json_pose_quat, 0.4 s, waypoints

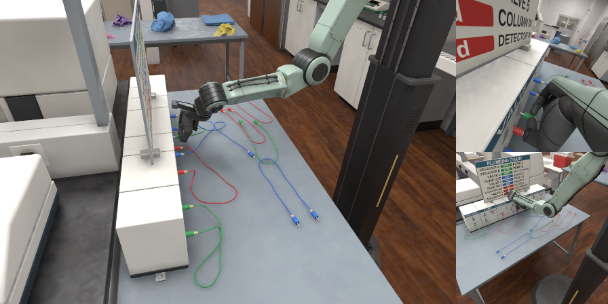R 683 10 75, 35 1 -94, 2 -100 0, 0, tips 22 42 129, 25 67 131, 8 54 76, -14 52 68. Base. Camera 685 953 680, -15 -80 -58, -98 18 0
{"arm": {"position": [0.683, 0.010, 0.075], "rotation": [0.001, -0.984, -0.012, -0.179], "gripper": 0.000, "thumb": [0.022, 0.042, 0.129], "index": [0.025, 0.067, 0.131], "middle": [0.008, 0.054, 0.076], "ring": [-0.014, 0.052, 0.068]}, "base": [0.000, 0.000, 0.000]}

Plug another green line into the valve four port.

{"arm": {"position": [0.686, 0.011, 0.076], "rotation": [0.004, -0.983, -0.029, -0.179], "thumb": [0.026, 0.064, 0.117], "index": [0.029, 0.046, 0.116], "middle": [0.008, 0.053, 0.077], "ring": [-0.014, 0.051, 0.069]}}
